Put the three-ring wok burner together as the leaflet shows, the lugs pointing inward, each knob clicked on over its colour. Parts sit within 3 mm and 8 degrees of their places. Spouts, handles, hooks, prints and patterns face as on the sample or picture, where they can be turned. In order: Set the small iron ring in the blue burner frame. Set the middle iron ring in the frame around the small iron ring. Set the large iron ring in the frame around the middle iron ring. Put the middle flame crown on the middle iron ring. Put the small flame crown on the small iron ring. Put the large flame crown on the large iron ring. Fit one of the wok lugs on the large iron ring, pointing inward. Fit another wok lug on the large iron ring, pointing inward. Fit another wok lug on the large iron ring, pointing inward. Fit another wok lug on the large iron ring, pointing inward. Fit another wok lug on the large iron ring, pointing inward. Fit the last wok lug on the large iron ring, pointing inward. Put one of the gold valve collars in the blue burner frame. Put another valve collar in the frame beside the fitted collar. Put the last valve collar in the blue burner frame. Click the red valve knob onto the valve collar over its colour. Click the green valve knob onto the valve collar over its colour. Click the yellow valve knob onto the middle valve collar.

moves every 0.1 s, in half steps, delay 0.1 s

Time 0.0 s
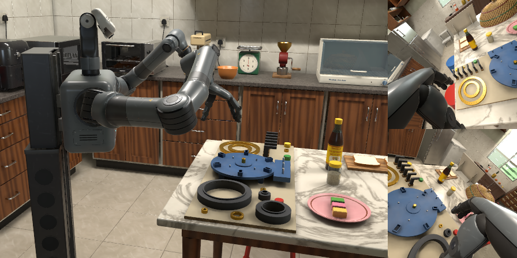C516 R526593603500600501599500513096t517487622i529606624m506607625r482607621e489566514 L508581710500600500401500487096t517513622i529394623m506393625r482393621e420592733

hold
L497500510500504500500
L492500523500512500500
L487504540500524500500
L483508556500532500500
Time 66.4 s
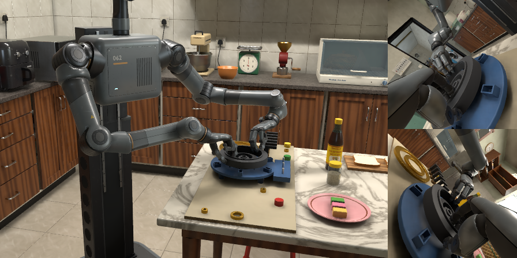C516 R536643629543590494576467556020t517529623i525563624m506566625r486543556e419608577 L571641656492589455575535557020t517472623i525437625m506435625r486457556e514595718

R500510500 L500512500498498501500t506466486i498520492
R500514500 L500514500
R498512501501500498500 L498512499498500499500
R498510501 L498510501
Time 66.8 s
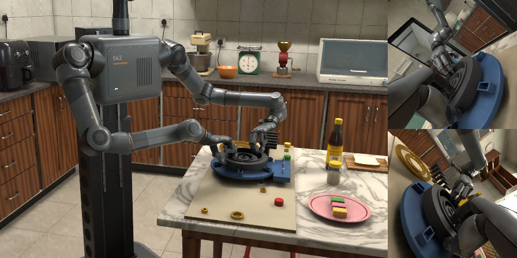C516 R536645629543590494576467556020t517529623i525563624m506566625r486543556e418608578 L572644656492589454574536557020t517472623i525437625m506435625r486457556e514596717

R498508501 L498508501
L498504501
R498500499
L498502499
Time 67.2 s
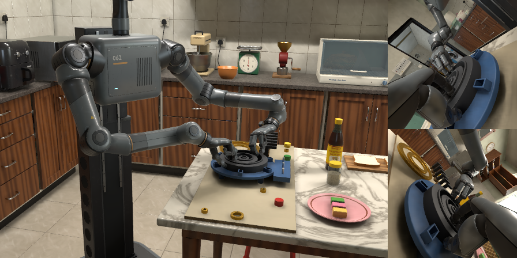C516 R536648629544590494576467556020t517529623i525563624m506566625r486543556e418608579 L572646656493589454575535556020t517472623i525437625m506435625r486457556e514596717

hold
R498502499500500500500t505526490i499486495m500485494 L498504499t504474491i499515494m500514494
Rt501509498i500495499m500495499 Lt501491498i500505499m500505499
R499500498t500499500i500501500m500501500 L500502500t500501500i500499500m500499500
R499498498t500499500i500501500m500501500 L501500502t500501500i500499500m500499500
R499498498t500498500i500501500m500502500 L501500502500500500500t500502500i500498500m500498500
R499496498t500498500i500502500 L502498501t501502500i500499500
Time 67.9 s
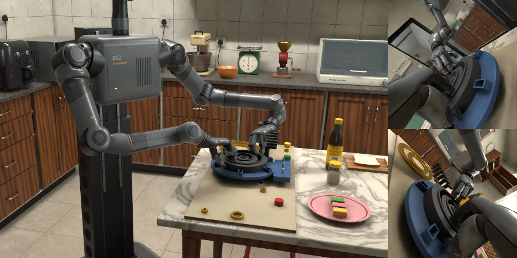C516 R536647629543590494576467556024t517527623i525566625m506569625r486543556e418608579 L572646656493588454575536556024t516474623i525435625m506432625r486457556e514596716

R499494498t500497499i500503499m500503499 L502494501t501504500i500495499m500497499r500501502
R498490499t500497500i500503499m500503499 L502488501t500502500i501495499m500497499r500501505
R498486499 L500484500m500497499r500501505
R498480499t500498500m500501500r500499501 L499480502m500499500r500501505
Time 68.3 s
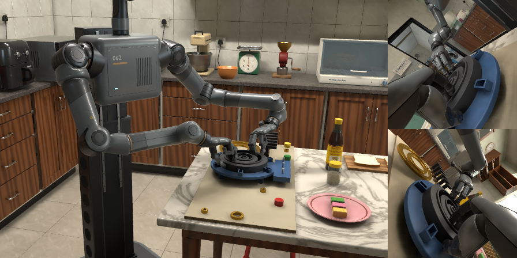C516 R536646629544590494576467556029t517524623i526569624m506572625r486543556e418608578 L572645656493589454575535556030t517477623i526431624m506429625r487458558e514596717

R500478500t500499500m500498500r500499505 L499478502i500501500m500501500r500501505
R500484500t500500501 L500486500i500501500m500502500r500501505
Ri500500501r500499505
Rt500501500r500499505
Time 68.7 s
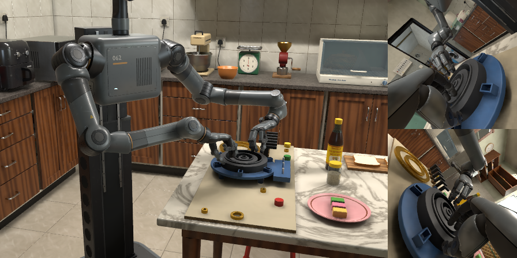C516 R536642629544590494576467556031t516522623i526570624m506571624r487542560e418608577 L572641656493589454575535556031t517477623i526430624m506429624r487459565e514595718

Rr500499505
Rr500499504
L498498499
R500502500
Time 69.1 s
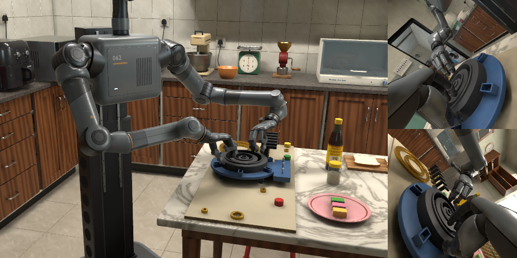C516 R536642629544590494576467556030t517523623i526570625m506570624r487541566e418608577 L572641656493588454575535556031t517477623i526430624m506430624r487459566e514595718

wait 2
L500500500
R500500500
hold
R499492498 L500492500
R496478493499502502500 L500480500
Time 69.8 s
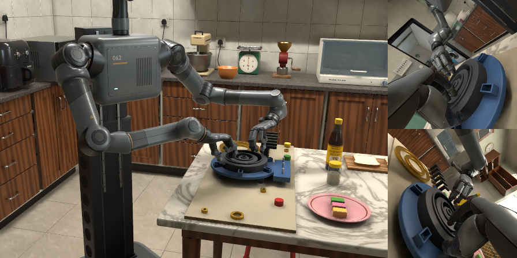C516 R536643629544590494576467556030t517523623i526570625m506570624r487540566e418608577 L572641656493588454575535556031t517477623i526430624m506430624r487459566e514595718

R486466474499504504500 L500472500
R472460451501508504500 L500472500
R459460429502510507500 L499478498
R450464414501512511500
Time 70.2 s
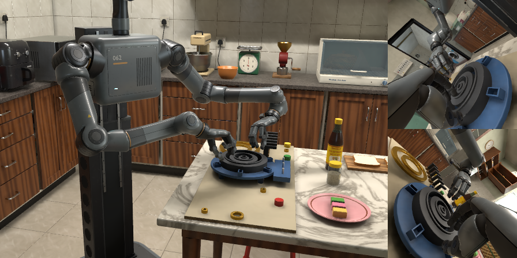C516 R533636623542591492579469553030t517523623i526570625m506570624r487540566e416606572 L572636656493589454575535556031t517477623i526430624m506430624r487459566e514594719

R448466408501514511500 L500498500
R448468406501516511500
R448468406503514511500
R448468408503514511500
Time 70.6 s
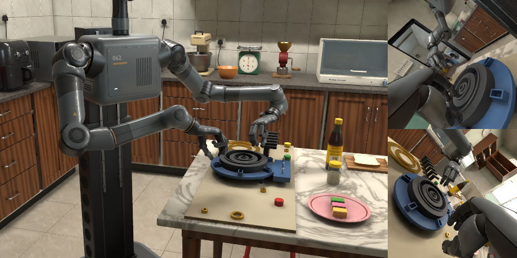C516 R521629603534593490586474545030t517523623i526570625m506570624r487540566e405601561 L572635656493588454575535556031t517477623i526430624m506430624r487459566e514594719

R446468405503516511500
R446470405503516511500
R448470406503514511500
R448468408503514511500
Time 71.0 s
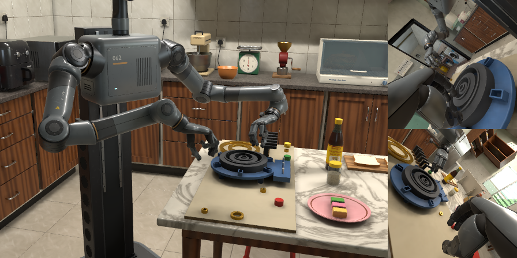C516 R509622583525596489592480534030t517523623i526570625m506570624r487540566e392594551 L572635656493588454575535556031t517477623i526430624m506430624r487459566e514594719

R448468406504516509500
R448470406504516509500
R448468406506516510500
R446468405506516510500
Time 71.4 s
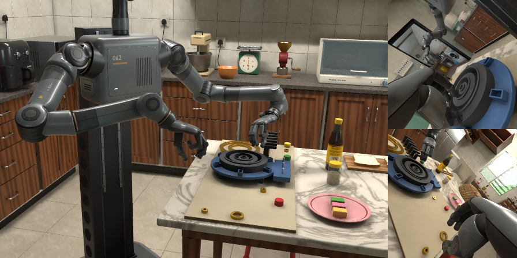C516 R498615563517598489596485523030t517523623i526570625m506570624r487540566e380583545 L572635656493588454575535556031t517477623i526430624m506430624r487459566e514594719

R446468405506516510500
R448470408506516510500e456434488
R448470406506516510500e461436492
R449468404506516510500
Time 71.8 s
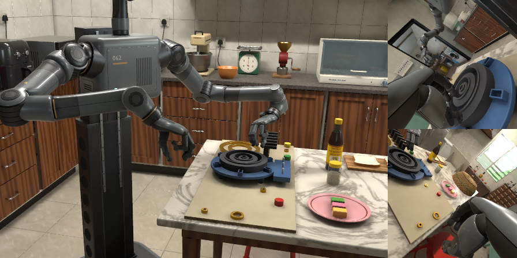C516 R486609543509599492599491511030t517523623i526570625m506570624r487540566e369569542 L572635656493588454575535556031t517477623i526430624m506430624r487459566e514594719

R448468406506516508500
R446468405506516508500
R447474410506514508500
R455480420506514508500
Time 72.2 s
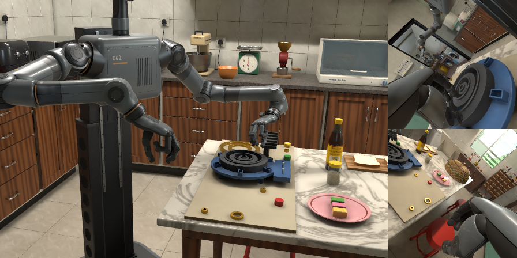C516 R474602522503600497600497498030t517523623i526570625m506570624r487540566e362558542 L572635656493588454575535556031t517477623i526430624m506430624r487459566e514594719

R467494437505512505500
R479508461
R488514482501502502500
R495508495499502502500
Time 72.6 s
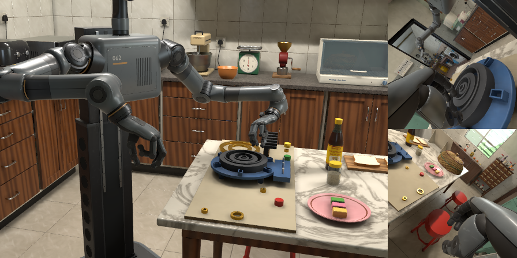C516 R466600509499600500600501491030t517523623i526570625m506570624r487540566e360555542 L572635656493588454575535556031t517477623i526430624m506430624r487459566e514594719

hold
hold
hold
hold
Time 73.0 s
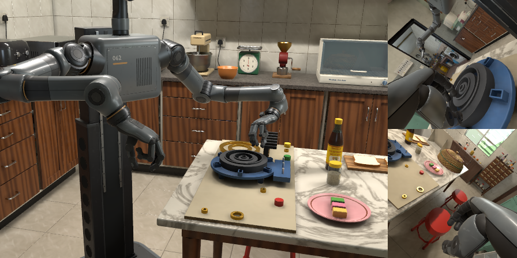C516 R466601508498600500599502490030t517523623i526570625m506570624r487540566e360555542 L572635656493588454575535556031t517477623i526430624m506430624r487459566e514594719

hold
L502500501
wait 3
B500500505
B500500519
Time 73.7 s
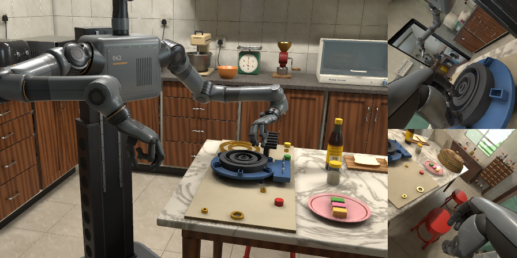C516 R466601508498600500599502490030t517523623i526570625m506570624r487540566e360555542 L572635656493588454575535556031t517477623i526430624m506430624r487459566e515594719

R502500501 L499500502 B500500538
L501502504 B500500551
R505498503 B500500550
B500500536
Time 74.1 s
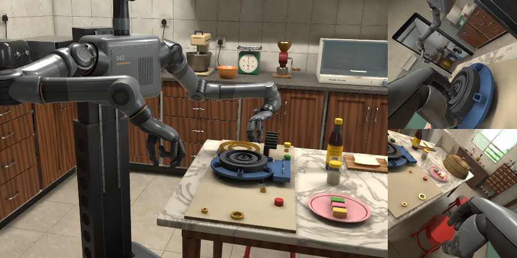C516 R483601514498600500600502501030t517523623i526570625m506570624r487540566e371555536 L571635673498589454568535564031t517477623i526430624m506430624r487459566e508594727

R498500499 B500500516
R493502496 L497496495
hold
R499500498
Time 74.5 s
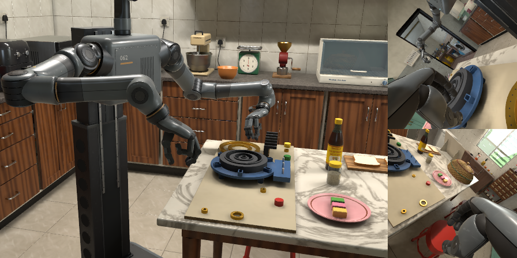C516 R489601517498600500600502506030t517523623i526570625m506570624r487540566e380555533 L570635680500588453565535568031t517477623i526430624m506430624r487459566e503594733

L502502501
hold
hold
hold
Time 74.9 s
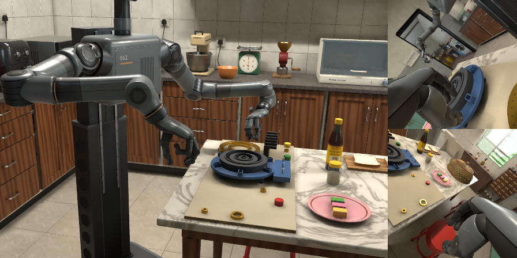C516 R489601517498600500600502506030t517523623i526570625m506570624r487540566e379555533 L571635679500588453565535567031t517477623i526430624m506430624r487459566e504594732

hold
Lt500503501i500496501m500503499
Lt500513503i501485503m500515489
Lt500525501i502476502m500524472
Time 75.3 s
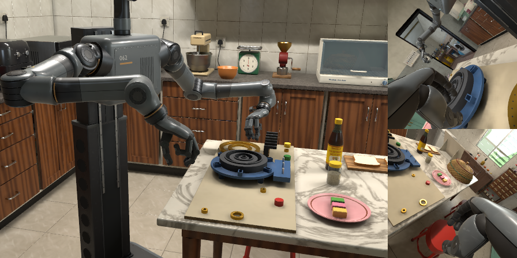C516 R489601516498600500600502506030t517523623i526570625m506570624r487540566e379555533 L570635679500588453565535567032t516479624i526428625m506432624r487459566e504594733

Lt501529498i503471498m500523461
Lt500524496i502479496m500509466
Lt500514497m500502482
Lm500501492
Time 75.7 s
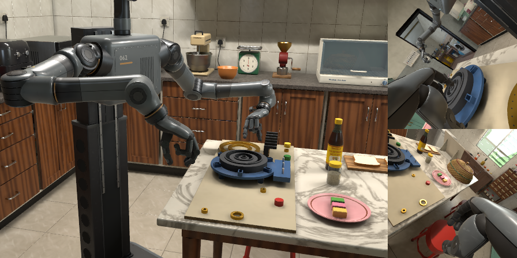C516 R489601516498600500600502506030t517523623i526570625m506570624r487540566e379555533 L570635679500588453565535567067t517509623i529397624m506456582r487459566e503594733

Li500499500m500501495
R498500499 Lt500493502i499505502
L498502506502496501500t500489502i499510502
L495506517506490502500
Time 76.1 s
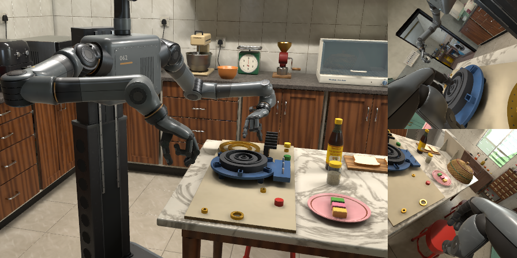C516 R489601516498600500600502506030t517523623i526570625m506570624r487540566e379555533 L570635680500589454565535568067t517510623i529397624m506456575r487459566e503594733

L491512535510480501500t500494500
L487514548514472502500t500496500i500503500
L484518560517466505500i500503500
L484522568519460507500
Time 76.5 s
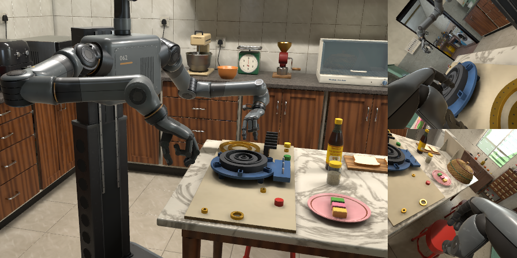C516 R489601516498600500600502506030t517523623i526570625m506570624r487540566e379555533 L569638688506592462552530580053t517501624i528405626m506456575r487459566e497593737

L485524571520458509500t500494500i500503500m500500499
L485524571520458511500t500500499i500499500m500500499
L485524571517456513500t500497500i500502500
L485526571517456515500t500503500i500500499m500500501
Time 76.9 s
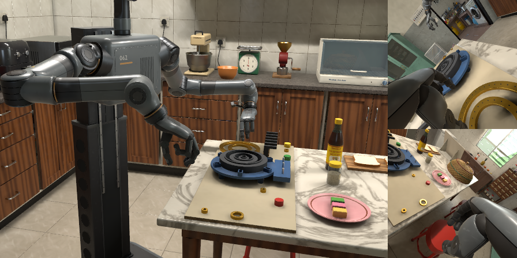C516 R489601516498600500600502506030t517523623i526570625m506570624r487540566e379555533 L565643704508597478522520596049t517497623i528407626m506456574r487459566e485592743

L487528565515460514500m500500501
L489530557511466511500
L492530539508476508500
L497526520505486505500
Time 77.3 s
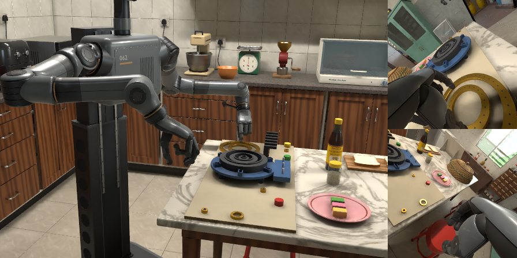C516 R489601516498600500600502506030t517523623i526570625m506570624r487540566e379555533 L563650718502599489492511599051t517500624i528408625m506456575r487459566e477591745

L498518508
hold
hold
hold
L502512499
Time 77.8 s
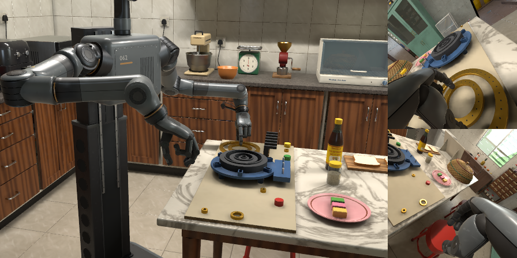C516 R489601516498600500600502506030t517523623i526570625m506570624r487540566e379555533 L562653719501600490488510599051t517500624i528408625m506456575r487459566e476591745

L505526497
L503528495
L502522494
R502500501 L499512489
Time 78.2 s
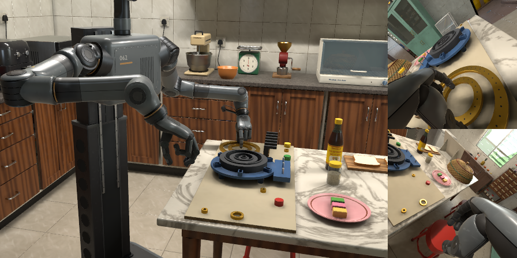C516 R489601516498600500600502506030t517523623i526570625m506570624r487540566e379555533 L563657719501600490488510599051t517500624i528408625m506456575r487459566e477592743

L498504483
R500500500 L500504477
L500502477t501495501
L500496484t502492501
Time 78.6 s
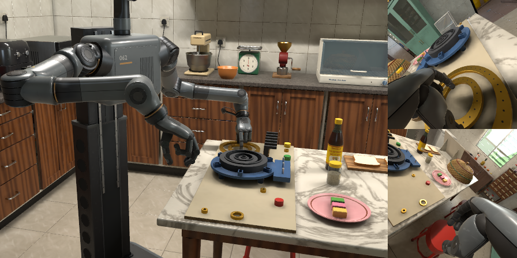C516 R489601517498600500600502506030t517523623i526570625m506570624r487540566e379555533 L563658716501600491488509599057t516505623i528408625m506456575r487459566e477593743

L500490492t502491501
Lt502492501
Lt501494501
hold
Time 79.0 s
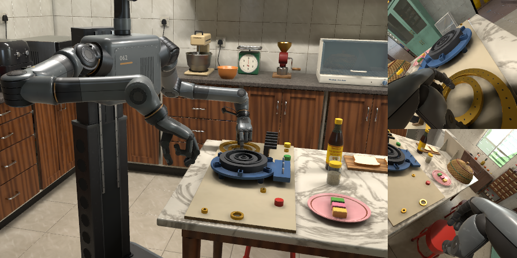C516 R489601516498600500600502506030t517523623i526570625m506570624r487540566e379555533 L563657714501600491488509599050t517499623i528408625m506456575r487459566e477593743

hold
L500490500t499500500i499508493
L499482502502500501500t499501499i499513485
R500500500 L497486510504500501500t499502500i499513486
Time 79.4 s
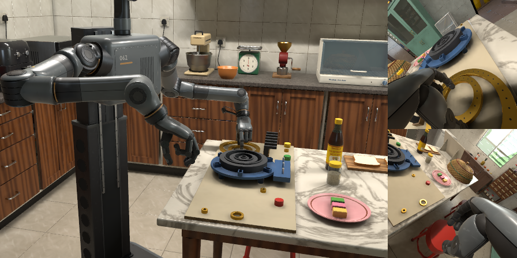C516 R489601516498600500600502506030t517523623i526570625m506570624r487540566e379555533 L563656714501600490488510599047t517497624i527411624m506456575r487459566e477593743

L497496518506500502500t500502500i499510491
L499502518506500502500i499510497
L500506516508500502500t501489499i500503499m500500499
L500506516508500500500t500499500i500502500m500500499
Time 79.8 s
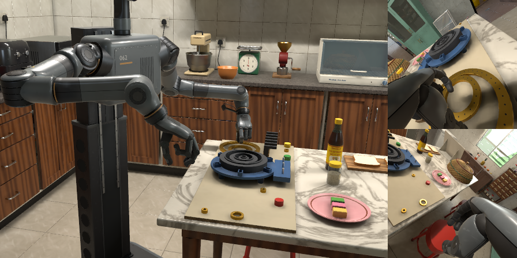C516 R489601516498600500600502506030t517523623i526570625m506570624r487540566e379555533 L563655717501600494488506599041t517499624i526427609m506456575r487459566e476592744

L500506516506500500500t500498497i500503500m500501500
L498506516506500502500t500496490m500500501
L499506512506500502500t500489484
L500504508t500489487
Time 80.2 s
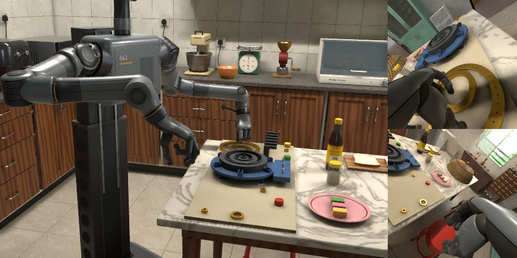C516 R489601516498600500600502506030t517523623i526570625m506570624r487540566e379555533 L562656721500600499488501599033t517493621i526431609m506457575r487459566e477591745

Lt500491492
L500498500t500491498
Lt500494498i499507497m500500498r500500499
L501500498t500499500i500500501m500500499r500501500
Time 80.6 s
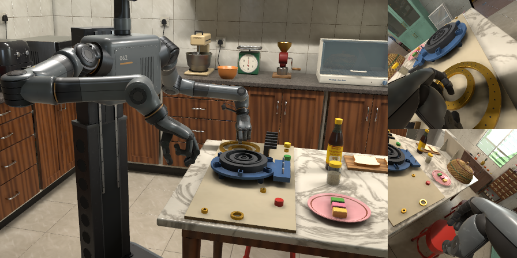C516 R489601516498600500600502506030t517523623i526570625m506570624r487540566e379555533 L562657722500600501488499599019t517480608i526432609m506456575r487459566e477590745

Lt500499500i500499500
Lt500499500i500496501m500500501r500500501
Lt500498500
L500506500
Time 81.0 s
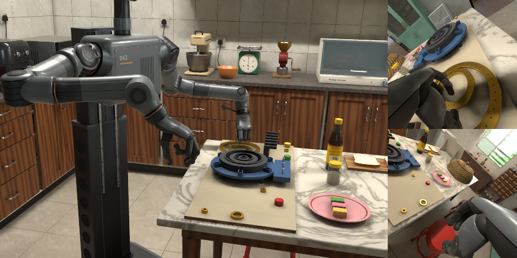C516 R489601516498600500600502506030t517523623i526570625m506570624r487540566e379555533 L562657721500600501488499599016t517477607i526433609m506456574r487460566e477590745

L499518498
L499526498
L500526500
L499522502
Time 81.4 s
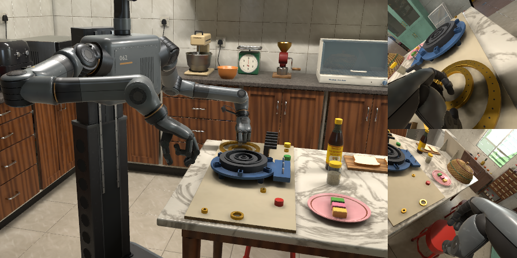C516 R489601516498600500600502506030t517523623i526570625m506570624r487540566e379555533 L562660721499600501488499599015t517476607i526432609m506456575r487460567e477591744

L500518500
L500512500
hold
L499506504i500500501
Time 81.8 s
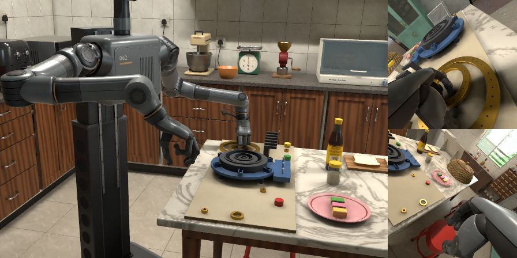C516 R489601516498600500600502506030t517523623i526570625m506570624r487540566e379555533 L562663721500600501488499599014t517475607i526432608m506456575r487460567e478592743

hold
Lt500501501i500500502
Lt500496500i500504501
hold
Lt500496500
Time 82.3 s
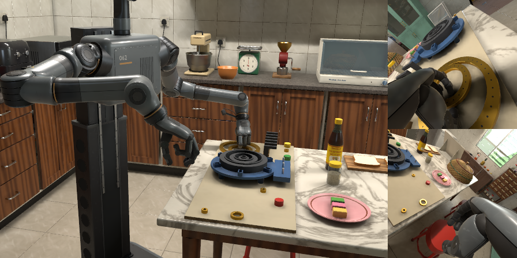C516 R489601516498600500600502506030t517523623i526570625m506570624r487540566e379555533 L562663721500600500488500599013t517474607i526433608m506456575r487460567e478592743

Lt500497500i500505500
hold
hold
Lt500498500i500504500
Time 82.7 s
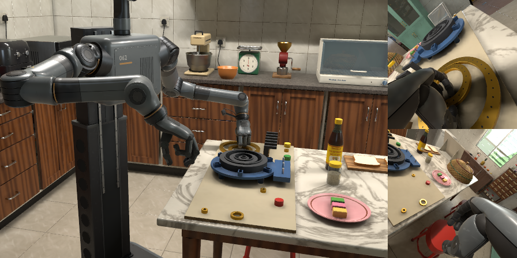C516 R489601516498600500600502506030t517523623i526570625m506570624r487540566e379555533 L562663721500600500488500599008t518470607i526436608m506456575r487460567e478593743

hold
Li500504500
Lt500498501i500504501
Lt500503501
L499506502t500503500i500504500
